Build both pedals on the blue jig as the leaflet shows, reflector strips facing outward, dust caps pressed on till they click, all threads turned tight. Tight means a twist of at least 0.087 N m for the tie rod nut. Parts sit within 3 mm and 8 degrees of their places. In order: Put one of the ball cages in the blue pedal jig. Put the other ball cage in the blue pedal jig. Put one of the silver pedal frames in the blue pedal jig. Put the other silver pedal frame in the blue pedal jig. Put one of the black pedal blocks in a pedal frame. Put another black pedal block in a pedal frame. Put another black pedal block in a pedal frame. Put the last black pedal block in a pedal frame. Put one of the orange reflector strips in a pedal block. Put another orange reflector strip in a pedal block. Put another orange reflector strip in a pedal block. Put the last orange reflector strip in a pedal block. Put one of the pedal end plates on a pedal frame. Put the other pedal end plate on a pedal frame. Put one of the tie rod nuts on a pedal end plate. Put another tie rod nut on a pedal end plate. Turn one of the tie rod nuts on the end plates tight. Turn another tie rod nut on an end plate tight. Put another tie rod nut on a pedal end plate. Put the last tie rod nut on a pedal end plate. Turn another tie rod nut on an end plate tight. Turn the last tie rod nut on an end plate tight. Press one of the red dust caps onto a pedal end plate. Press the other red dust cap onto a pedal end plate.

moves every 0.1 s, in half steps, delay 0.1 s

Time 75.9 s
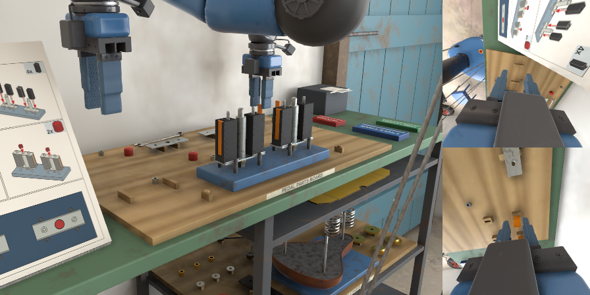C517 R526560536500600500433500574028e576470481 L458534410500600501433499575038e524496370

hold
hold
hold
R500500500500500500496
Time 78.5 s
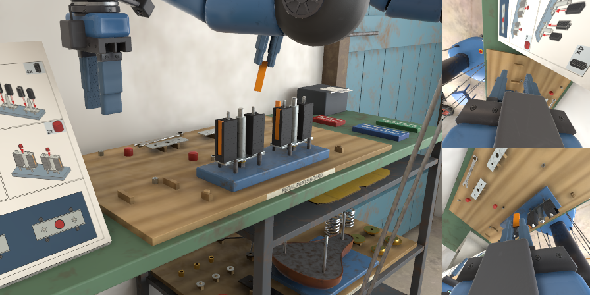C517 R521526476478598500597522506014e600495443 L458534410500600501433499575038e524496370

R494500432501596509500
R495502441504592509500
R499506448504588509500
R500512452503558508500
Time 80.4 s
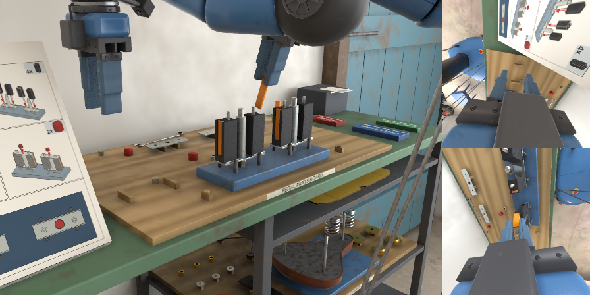C517 R520530452479595523563531429014e609497434 L458534410500600501433499575038e524496370

R500508500
R499506498
R499502496
R500498493499500498500
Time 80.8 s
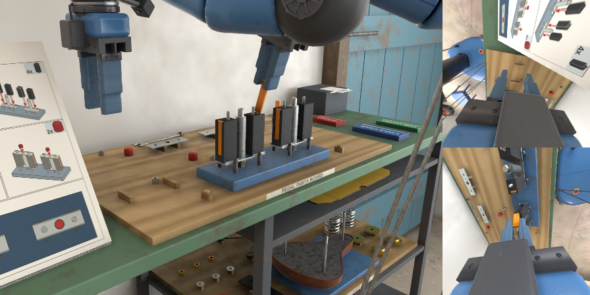C517 R520532452479595523563531429014e609497434 L458534410500600501433499575038e524496370

R501498494497500495500
R498502501488500489500
R494504509479500483500
R492506513474500479500
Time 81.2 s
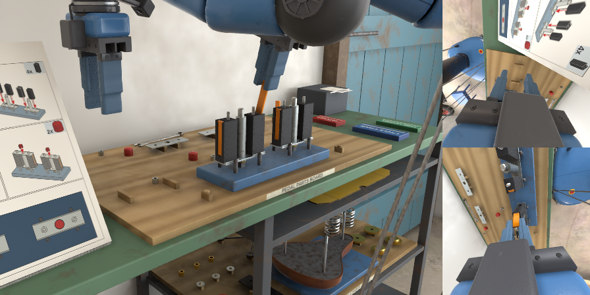C517 R520532451483597519564526428015e606496434 L458534409500600501433499575038e524496370

R490508514477500479500
R492508510483500485500
R497508507488500489500
hold
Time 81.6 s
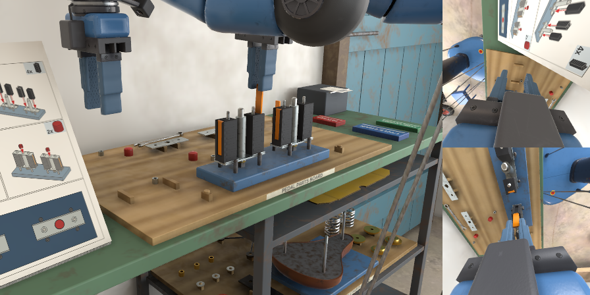C517 R518534454498600503567504425014e596494438 L458534410500600501433499575038e524496370

hold
hold
hold
R500522500
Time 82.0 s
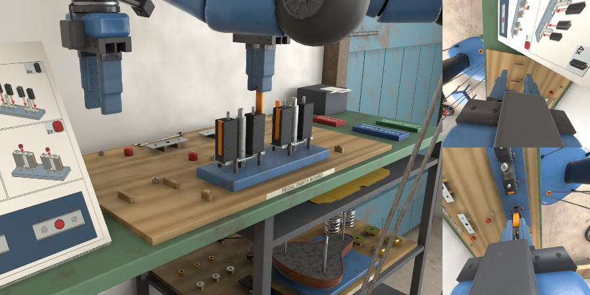C517 R518534454500600500567500425014e594494438 L458534410500600501433499575038e524496370

R500542500
R500546500500502500500
R500538500500502500510
R500522500
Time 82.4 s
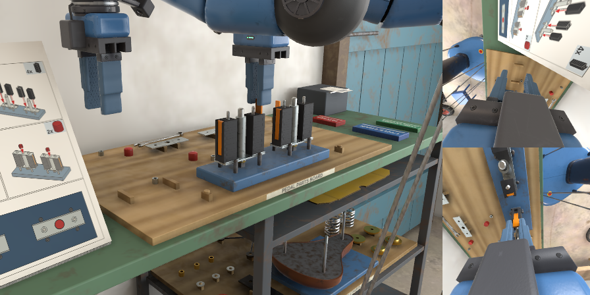C517 R518543454501600500566500425014e595494438 L458534410500600501433499575038e524496370

hold
hold
hold
hold
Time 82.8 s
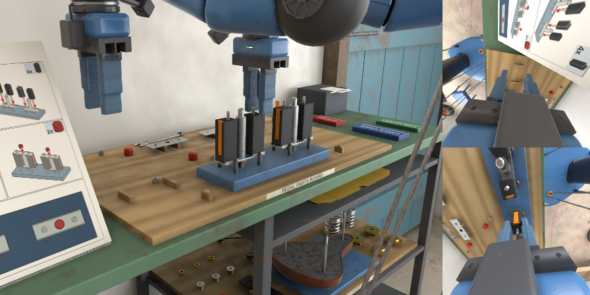C517 R518544454501600500566500425025e595494438 L458534410500600501433499575038e524496370

R504476514
R507456533500500500504
R514458565
R523470595
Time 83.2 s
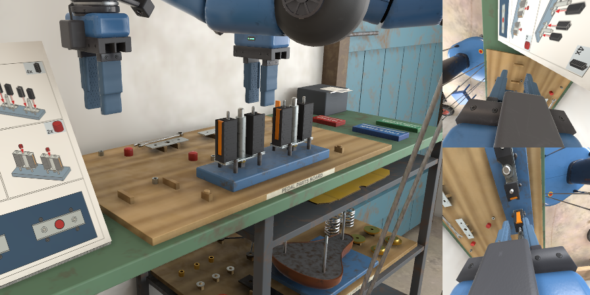C517 R518540457500600500566500425029e595494439 L458534410500600501433499575038e524496370

R527484611
R529494617
R529498617
R529500617
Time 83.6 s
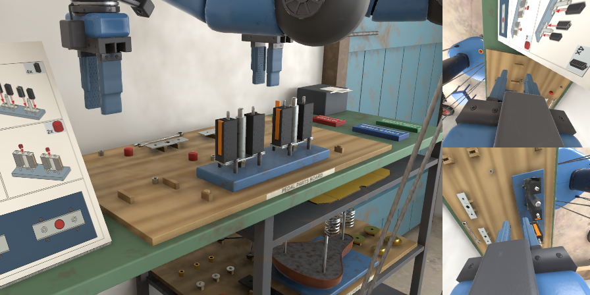C517 R524535481500600500566500425029e594493446 L458534410500600501433499575038e524496370

R527500618
R528500616
R528500616501498502500
R527500618
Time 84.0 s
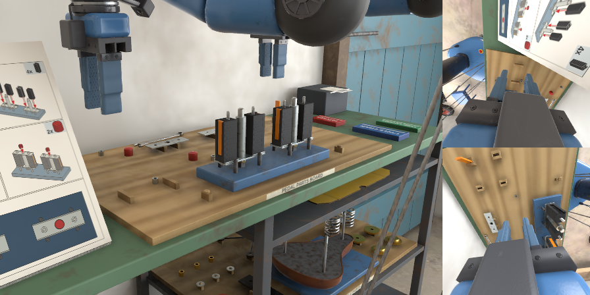C517 R531536510500600500566500425029e590488460 L458534410500600501433499575038e524496370

R527502618
R527508614502500499500
R525520601
R519534583
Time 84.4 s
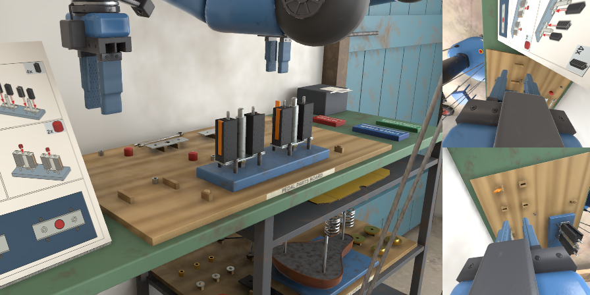C517 R536537532500600499566500425029e587482471 L458534410500600501433499575038e524496370

R514556562
R510570544
R504564521
R500548507
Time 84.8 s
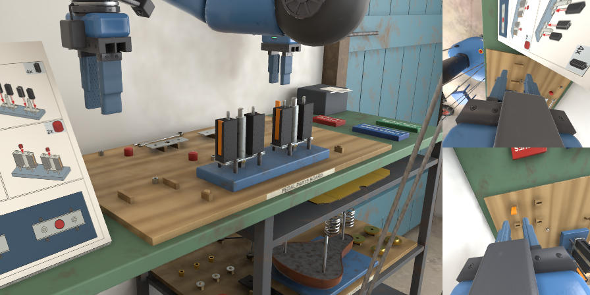C517 R539548547500600499566499425029e584474483 L458534410500600501433499575038e524496370

R497526499
R499508498
R499500498
hold
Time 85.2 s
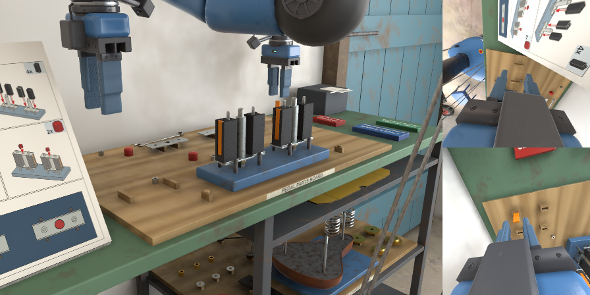C517 R540555548500600500566500425029e583471485 L458534410500600501433499575038e524496370

hold
hold
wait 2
R497520499500498500500
R497536499500498500483
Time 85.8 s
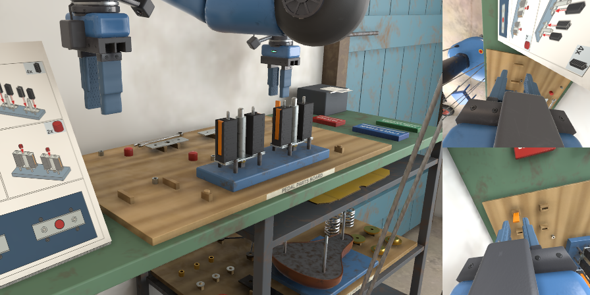C517 R539555548500600500567500425029e582470486 L458534410500600501433499575038e524496370

R498524501
hold
R500500500
hold
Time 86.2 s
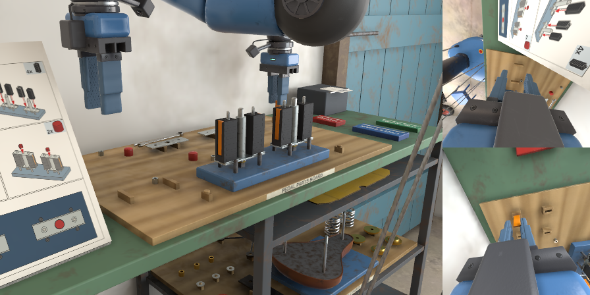C517 R539560548500600500567500426015e581467488 L458534410500600501433499575038e524496370

hold
R502500499500500500496
R500500500
hold
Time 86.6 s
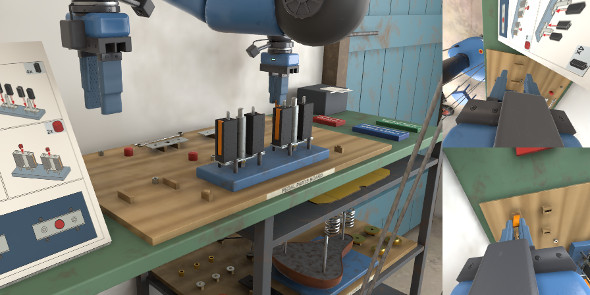C517 R539560548500600500567500426015e581468488 L458534410500600501433499575038e524496370

hold
R500468500
R500432500
R502406496
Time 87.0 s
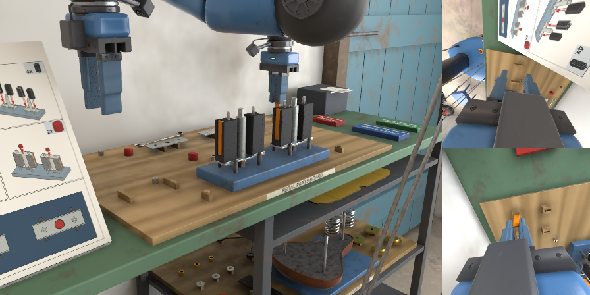C517 R539557548500600500567500426015e582469487 L458534410500600501433499575038e524496370

R503394491
R504400473
R505416453500500500500
R509438425506500506500
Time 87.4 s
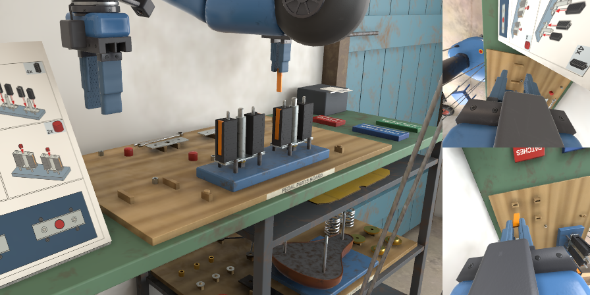C517 R539536545500600501567501426015e586477480 L458534410500600501433499575038e524496370

R512460404511500510500
R514480390511500510500
R514492386509500511500
R514498386509500511500
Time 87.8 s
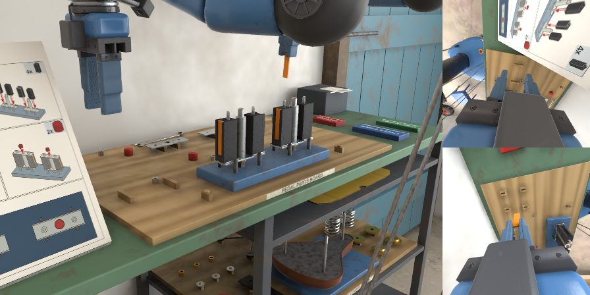C517 R542526526494599508567510426015e595489462 L458534410500600501433500575038e524496370

R514500386509500511500
R513502389511500510500
R513502389511500510500
R512504394509500511500
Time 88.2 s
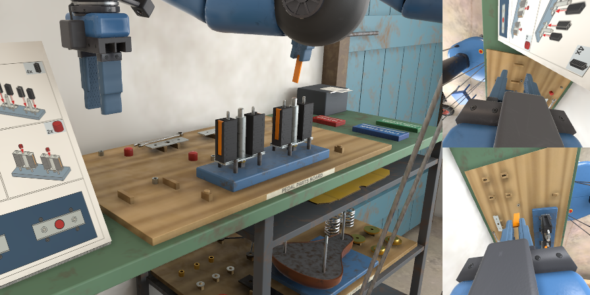C517 R545526502486598516566522428015e609496442 L458534410500600501433499575038e524496370

R511508407509500511500
R510514431
R508518457501500502500
R501512480
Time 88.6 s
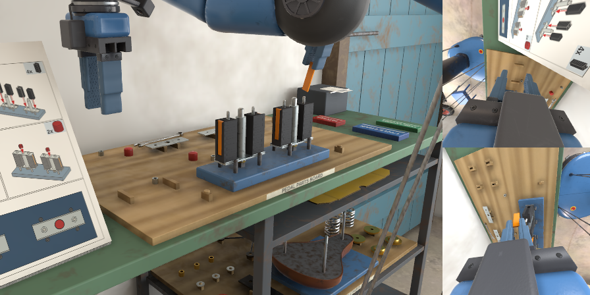C517 R548528480480595523564531429015e626497429 L458534409500600501433499575038e524496370

R499504496
hold
hold
hold
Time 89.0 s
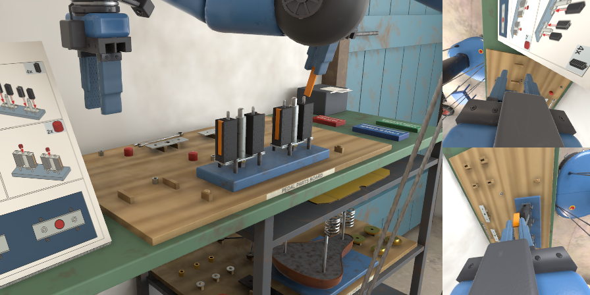C517 R548529479480595523564531429015e627497429 L458534410500600501433499575038e524496370

hold
hold
hold
R500504493
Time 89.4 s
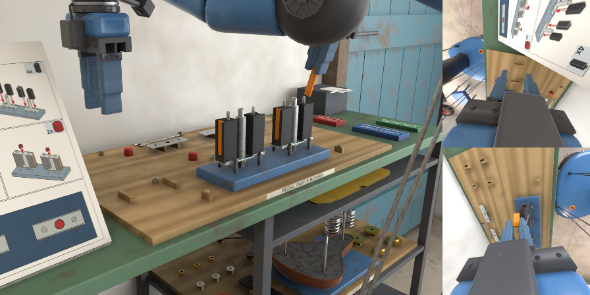C517 R548529479480595523564531429015e627497429 L458534410500600501433499575038e524496370

R500508486
R500510488
R501508497
R500508500
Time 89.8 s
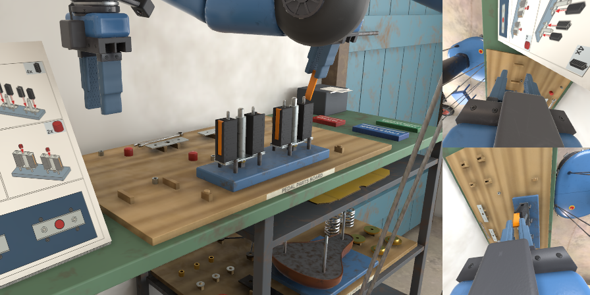C517 R548531477480595523564531429015e628497429 L458534410500600501433499575038e524496370

R500508500 L500500500
R499506498
R498502494
R500500493
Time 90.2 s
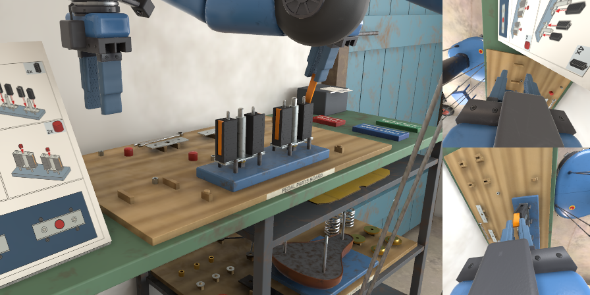C517 R547532477480595523564531429015e629497429 L458534410500600501433499575038e524496370

R502498496496500498500
R499500503486500490500
R494504509479500483500
R490506511476500478500
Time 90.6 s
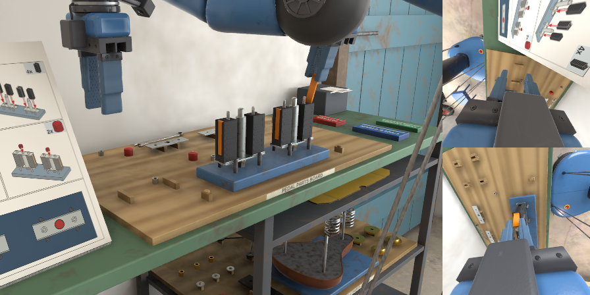C517 R547532477484597517565523428015e626497430 L458534409500600501433499575038e524496370

R489508512477500479500
R492508510482500483500
R497508507488500489500
R499504503
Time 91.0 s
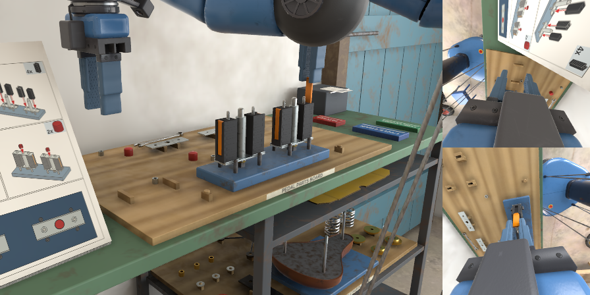C517 R545534479499600501567502426014e613497437 L457534410500600501433500575038e524496370

hold
R500500500500500500500
R500500500
R500502500
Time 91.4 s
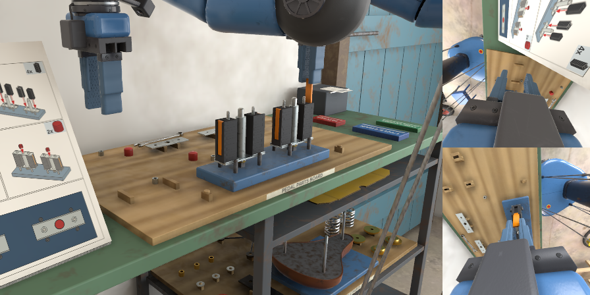C517 R545535479500600500567500426014e611497438 L458534409500600501433499575038e524496370

R500520500
R500538500500498500500
R500544500
R500540500500498500510
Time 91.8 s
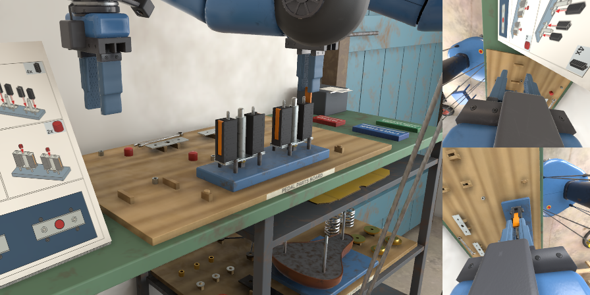C517 R545540479500600500567500426014e612497438 L458534410500600501433499575038e524496370

R502524499
hold
hold
hold
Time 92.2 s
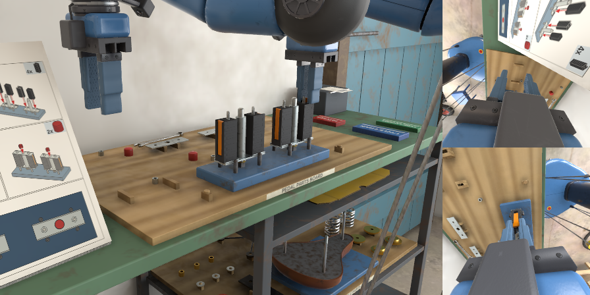C517 R545545479500600500568500427021e613497437 L458534410500600501433499575038e524496370

hold
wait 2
R498476501 L505502523500526500504
R495456503500498500518 L509506547500554500500
R484458513500484500500 L510508567500574500500
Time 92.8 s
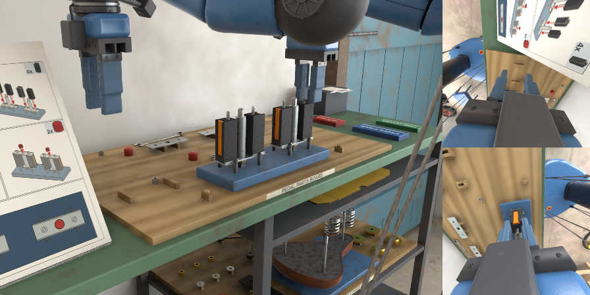C517 R545543479500600500568500427024e612497438 L458534411500600501439499580038e524495370

R474474522500466500500 L512508578500586500500
R465484527500440500500 L513510582500592500500
R464492528500416500500 L513510582500594500500
R459496532500406500500 L515510581500594500500
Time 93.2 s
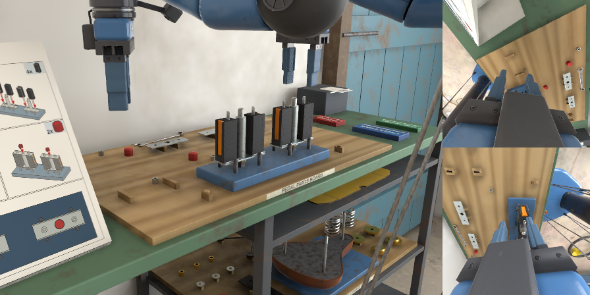C517 R539536484500600500589500455042e604495443 L461537430500600500507500600042e519493379

R455498534500404500500 L515510581500594500500
R452498536500404500500 L515508581500594500500
R450498537500404500500 L513508582502594499500
R451498539500404500500 L513510582503594501500
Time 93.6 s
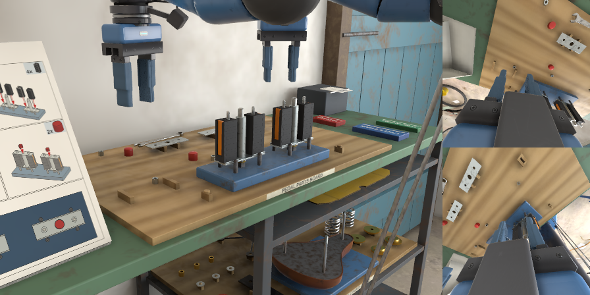C517 R529536492500600500597500526042e593492450 L464539448500600499571501570042e515489390

R451500539501404502500 L515510581503594501500
R450500537501402502500 L516508583500594500500
R450498537500402500500 L516508583500594500500
R450498540500404500500 L515508581503594501500
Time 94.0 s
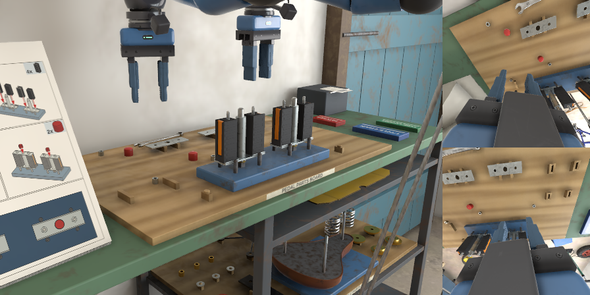C517 R518536500500600500554500584042e582486458 L467541466500600499600500506042e512483402

R451498539501404502500 L514508579503594501500
R452498536501404502500 L512508573500586500500
R454500532501404502500 L511506564500574500500
R461502528501404502500 L508504545503552501500
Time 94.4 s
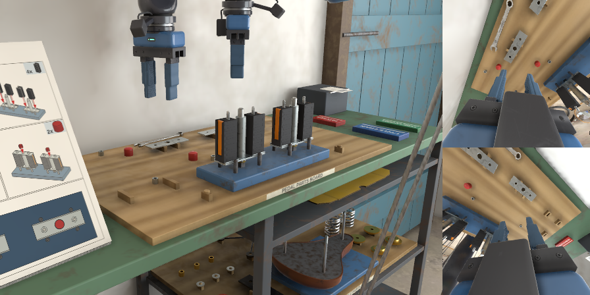C517 R508536508500600500493500600042e574479463 L470543482500600500585500448042e509475413

R466506525500410500500 L506502527503532501500
R469512522500440500500 L502500511502516499500
R473520520501472502500
R484532513501490502500
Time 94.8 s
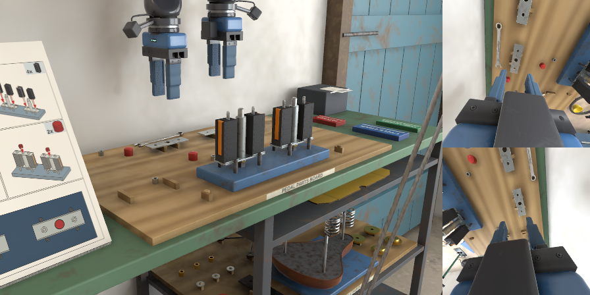C517 R500538514500600499436501577042e566470469 L471544489500600500567500426042e508469419

R495536503
R500524500
L501498502
hold
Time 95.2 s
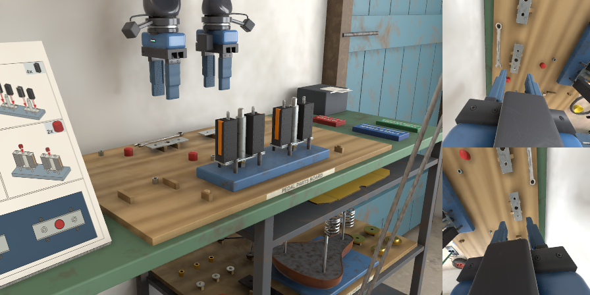C517 R498544515500600500433500574042e562466472 L471544488501600501567500426042e508469419

hold
R502500499
R502510499e502510499 L499510498e502510499
R500524500e500526500 L500524500e502526499
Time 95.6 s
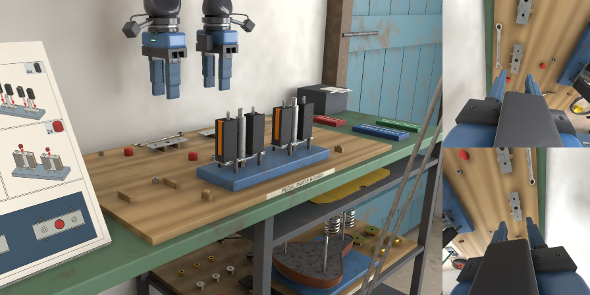C517 R498544515500600500433500574042e562466472 L471544489501600501567500426042e508468419

R500538500e500538500 L502538499e500540500
R500548500e498538501 L500548500e499540503
R500550500e497536502 L500550500e499538503
R500546500e498538501 L500546500e499538503
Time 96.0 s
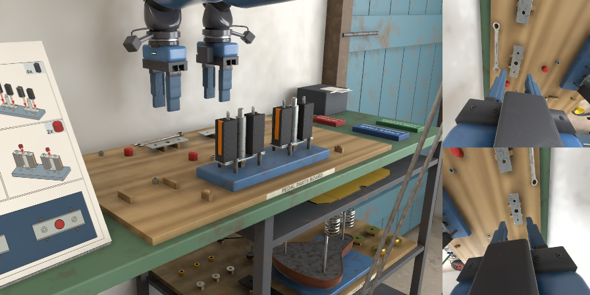C517 R498552515500600500433500574042e562473472 L471552489501600501567500426042e508475420

R500538500e500540500 L500540500e500540500
R500536500e500542500 L500536500e502542499
R500530500e503546498 L502530499e503546498
R500518500e504536495 L502518499e502536496
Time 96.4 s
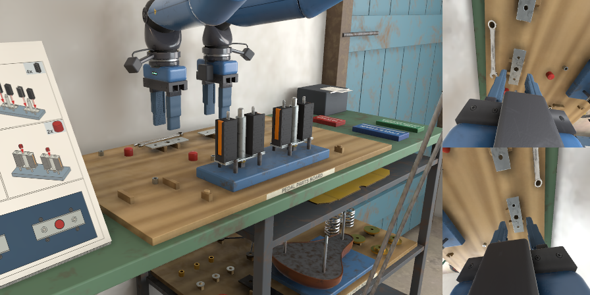C517 R498563515500600500433500574042e562484472 L471563489501600501567500426042e508487420

hold
hold
hold
hold
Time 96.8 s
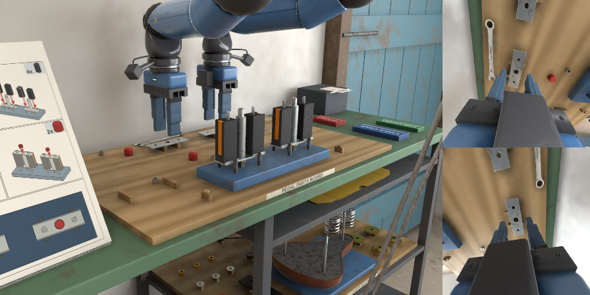C517 R498564515500600500433500574042e562486472 L471564489501600501567500426042e508489419

R500504500 L500504500
R500522500 L498524501498500501500
R502540499 L498540501
R502530499502500499500 L500530500
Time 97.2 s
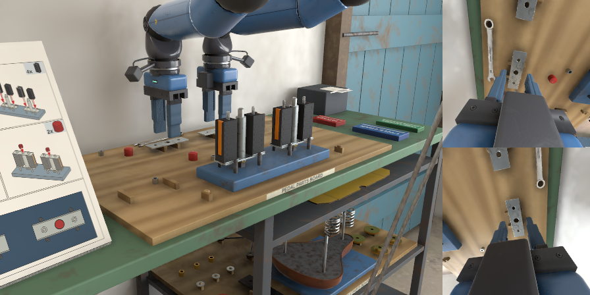C517 R498566515500600500433500574042e562485472 L471566489500600500567500426042e507487420

L502510499501500502500
L502500499
R502498499500500500480 L502498499500500500480
hold
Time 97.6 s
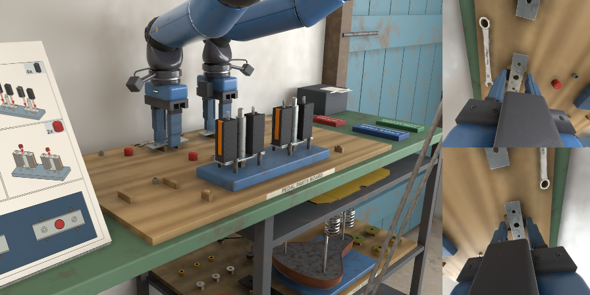C517 R498570515500600500433500574042e560482473 L471570489499600500567500426042e507486422

hold
hold
hold
hold
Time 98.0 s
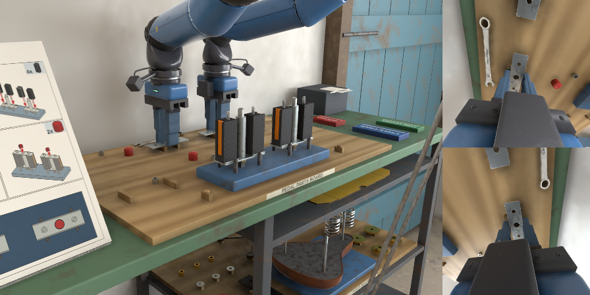C517 R498570515500600500433500574028e560482473 L471570489500600500567500426028e507486422

hold
R500500500500500500493 L502500499500500500493
hold
L500500500
hold
